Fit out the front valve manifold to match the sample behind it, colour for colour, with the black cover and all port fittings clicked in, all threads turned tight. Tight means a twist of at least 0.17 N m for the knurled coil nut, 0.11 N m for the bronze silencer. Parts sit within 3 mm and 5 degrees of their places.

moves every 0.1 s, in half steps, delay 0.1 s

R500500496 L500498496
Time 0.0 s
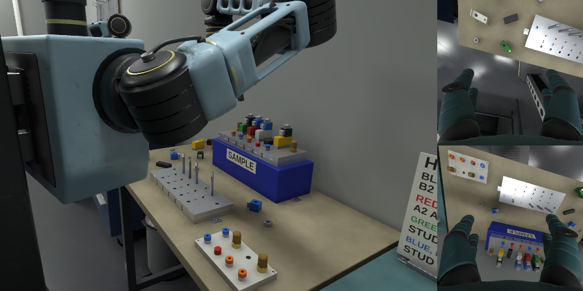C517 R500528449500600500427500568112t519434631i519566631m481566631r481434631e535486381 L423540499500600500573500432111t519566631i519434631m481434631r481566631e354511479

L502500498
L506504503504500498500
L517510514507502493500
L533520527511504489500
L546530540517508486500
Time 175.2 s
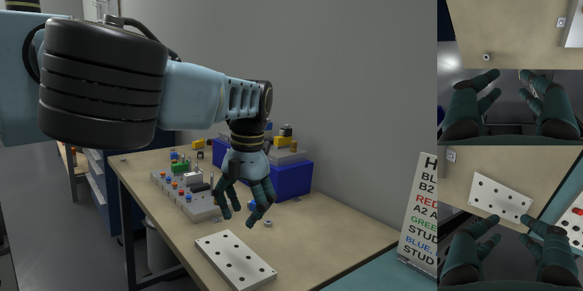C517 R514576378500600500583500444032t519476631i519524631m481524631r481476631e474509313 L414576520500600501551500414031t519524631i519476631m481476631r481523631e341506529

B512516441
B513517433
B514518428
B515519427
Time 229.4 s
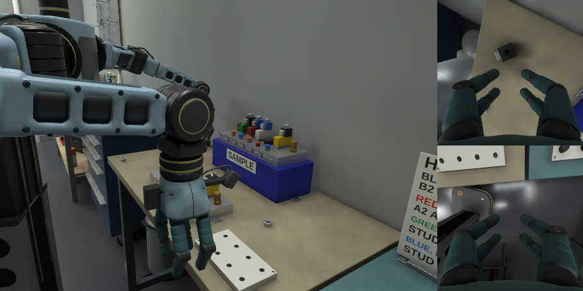C517 R489576348500600500547500412032t519476631i519524631m481524631r481476631e425508308 L482597588501600504566502425034t519525631i519475631m481474631r481526631e417512558

L504498544496630504500
L508498543496616502500
L509498535498594502500
L509498525498568500500
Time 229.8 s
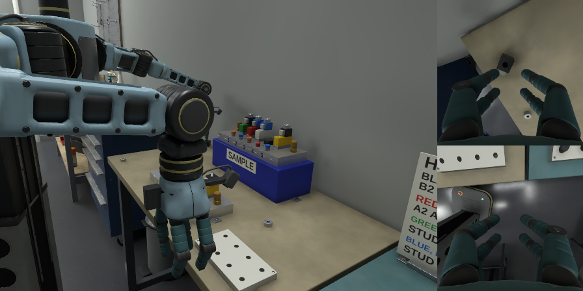C517 R489576348500600500547500412032t519476631i519524631m481524631r481476631e425508308 L482597595500600501507501400034t519525631i519475631m481474631r481526631e421515557

L505498514500542500500
hold
L498498502
hold
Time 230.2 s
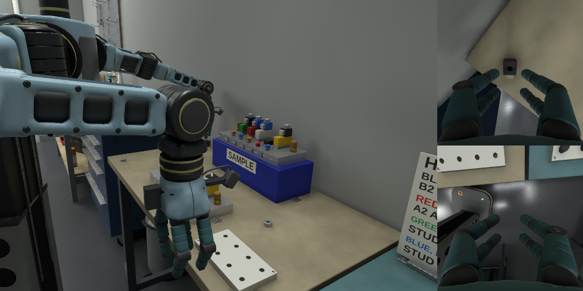C517 R489576348500600500547500412032t519476631i519524631m481524631r481476631e425508308 L484597598500600500475500403034t519525631i519475631m481474631r481526631e426517555

hold
hold
L496506500
L496516500500502500500
L496528500
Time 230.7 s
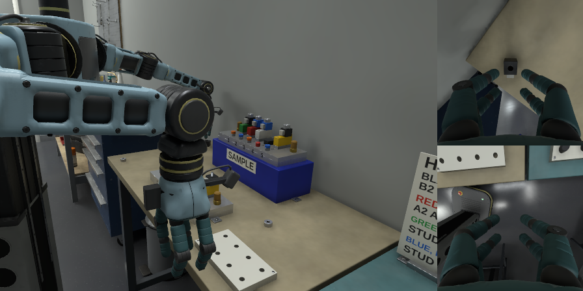C517 R489576348500600500547500412032t519476631i519524631m481524631r481476631e425508308 L484597598500600500475500403034t519525631i519475631m481474631r481526631e426517554

L498534498
L498532498
L498524498t500495500i500505500m500505500r500494500
L498514500t500490500r500490500
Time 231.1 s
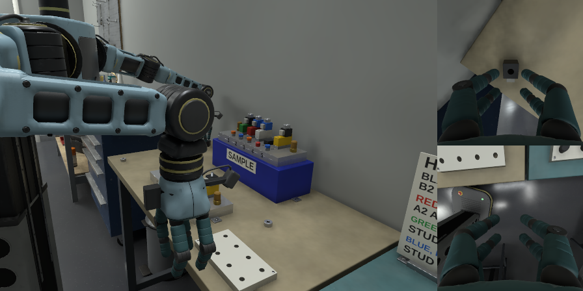C517 R489576348500600500547500412032t519476631i519524631m481524631r481476631e425508308 L483603598500600500474500403034t519525631i519475631m481475631r481526631e429520552

L498506500t500495500i500505500m500505500r500495500
Lt500501500i500505500m500505500r500495500
L498500498t500502500i500501500m500505500r500497500
Lt500497499i500503499m500503499r500497499
